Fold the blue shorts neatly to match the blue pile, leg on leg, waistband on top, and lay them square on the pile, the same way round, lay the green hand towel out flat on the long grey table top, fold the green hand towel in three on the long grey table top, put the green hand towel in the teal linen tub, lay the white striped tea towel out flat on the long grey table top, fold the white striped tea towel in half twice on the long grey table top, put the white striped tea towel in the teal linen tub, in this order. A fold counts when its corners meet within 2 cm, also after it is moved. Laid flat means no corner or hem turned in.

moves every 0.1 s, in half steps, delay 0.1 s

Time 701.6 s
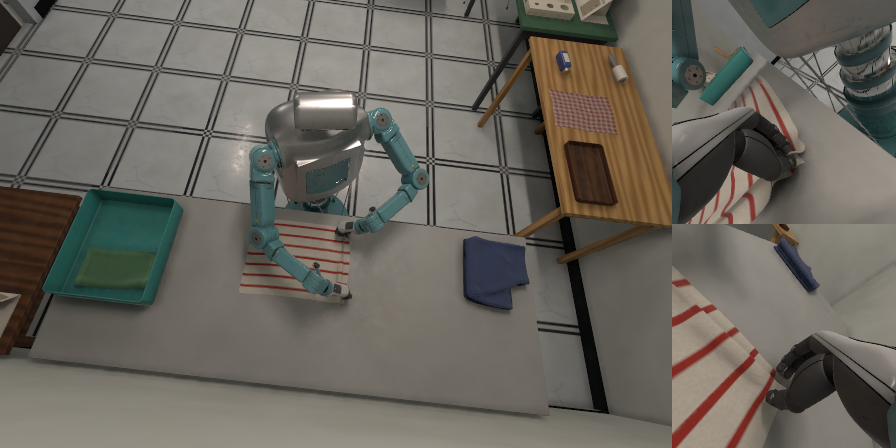C567 R524841312499600493600500490031t515524624i521570625m504570626e447799362 L532845385500600500599500490000t515460623i521445624m504446624e605794429

R500500500
hold
hold
R498506498502500506500
R498512496501502512500i500499500m500499500
R500514496501502516500
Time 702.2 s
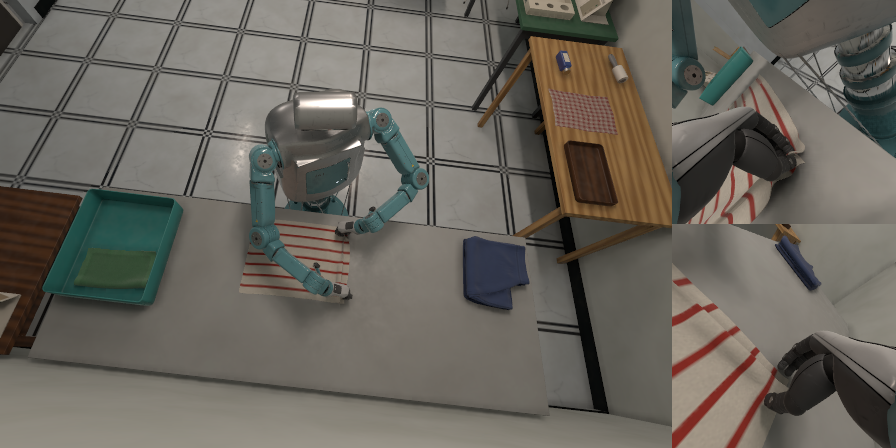C567 R524842312496600494599503490040t515520624i521575625m504575626e448799362 L532845385500600500599500490000t515460623i521445624m504446624e605794429

R500514498501500516500
R500508498501500510500
hold
hold
hold
R500502500
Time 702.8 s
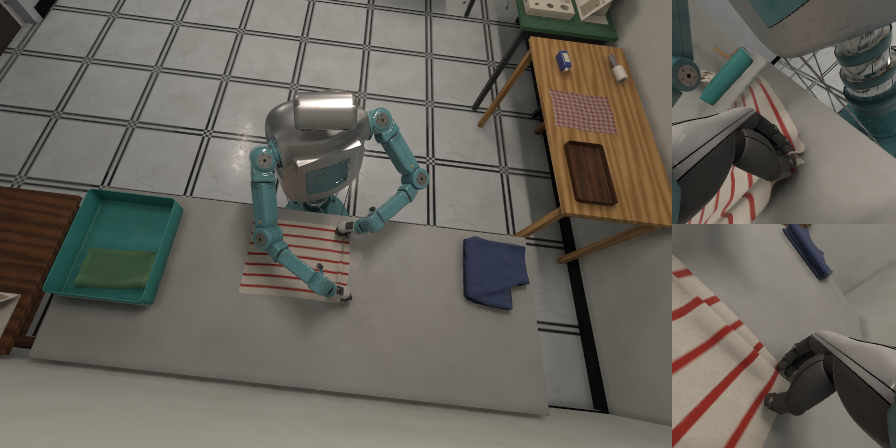C567 R523844312488599494599512489039t515519624i521574625m504574626e452797361 L532845385500600500599500490000t515460623i521445624m504446624e605794429

hold
R498504500
R498504498
hold
R500502500
hold
